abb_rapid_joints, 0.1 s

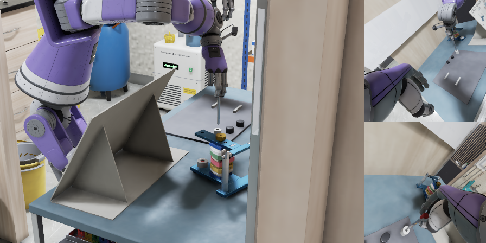R joints 126 32 -115 106 76 -101 146, 490 -183 165, 0 0 -100, 28 -96 0, 8, tips 15 35 124, 24 58 125, 6 59 124, -10 41 59. L joints 82 72 -38 113 96 -79 -7, 448 265 292, 0 0 -100, -71 71 0, 39, tips 15 -20 124, 24 -73 125, 7 -74 126, -10 -41 66. Torso joints 468. Base. Camera 647 -1857 798, -15 90 -40, 99 16 0
T_ROB_R: MoveAbsJ [125.6,31.7,-114.7,105.8,76.2,-101.0,145.9], vmax, fine, tool0;
T_ROB_R: g_MoveTo 8.3;
T_ROB_R: Set_thumb [15.0,35.3,123.7];
T_ROB_R: Set_index [24.0,57.8,124.8];
T_ROB_R: Set_middle [6.1,59.4,124.5];
T_ROB_R: Set_ring [-9.8,40.9,58.5];
T_ROB_L: MoveAbsJ [82.1,72.3,-37.5,113.4,96.2,-78.9,-6.9], vmax, fine, tool0;
T_ROB_L: g_MoveTo 38.7;
T_ROB_L: Set_thumb [14.9,-19.7,124.1];
T_ROB_L: Set_index [23.9,-73.2,125.3];
T_ROB_L: Set_middle [6.6,-73.7,125.6];
T_ROB_L: Set_ring [-10.1,-40.8,65.7];
Set_torso [468.3];
Set_base [0.0,0.0,0.0];

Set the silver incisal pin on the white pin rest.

T_ROB_R: MoveAbsJ [131.8,33.2,-113.4,106.7,80.9,-103.9,142.7], vmax, fine, tool0;
T_ROB_R: g_MoveTo 0.0;
T_ROB_R: Set_thumb [15.9,44.3,121.3];
T_ROB_R: Set_index [22.9,54.3,123.6];
T_ROB_R: Set_middle [6.0,55.4,123.7];
T_ROB_R: Set_ring [-9.8,41.9,56.6];
T_ROB_L: MoveAbsJ [82.4,72.3,-37.4,113.5,96.3,-79.1,-6.8], vmax, fine, tool0;
T_ROB_L: g_MoveTo 38.8;
T_ROB_L: Set_index [24.0,-73.9,125.1];
T_ROB_L: Set_middle [6.1,-74.2,125.8];
T_ROB_L: Set_ring [-10.1,-40.8,65.8];
Set_torso [467.1];
Set_base [0.0,0.1,0.0];
